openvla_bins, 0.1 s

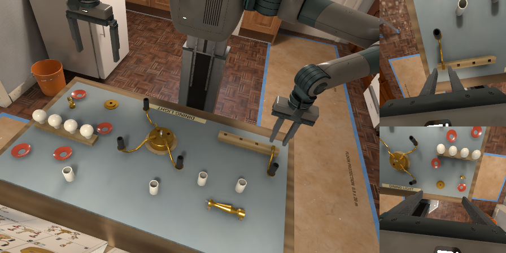R -315 -253 877, -10 67 73, -95 -29 13, 128. L 312 47 898, -10 68 73, -95 -29 14, 34. Base. Camera 757, 10 -67 -73

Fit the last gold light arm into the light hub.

128 128 128 128 128 128 255 127 129 130 128 128 128 67 128 128 128
